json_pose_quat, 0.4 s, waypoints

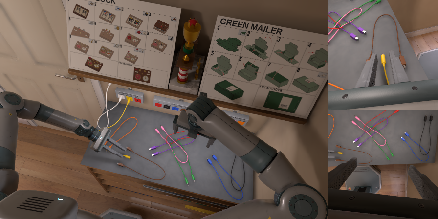R 490 -312 449, 13 -2 -99, -19 -98 0, 128. L 496 27 62, -12 -79 -60, -99 14 0, 30. Base. Camera 81 -250 1285, 52 8 -85, 21 -98 4
{"right": {"position": [0.490, -0.312, 0.449], "rotation": [0.005, 0.993, -0.095, 0.065], "gripper": 0.128}, "left": {"position": [0.496, 0.027, 0.062], "rotation": [0.338, 0.586, -0.676, 0.292], "gripper": 0.030}, "base": [0.000, 0.000, 0.000]}

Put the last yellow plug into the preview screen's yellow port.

{"left": {"position": [0.498, 0.006, 0.022]}}
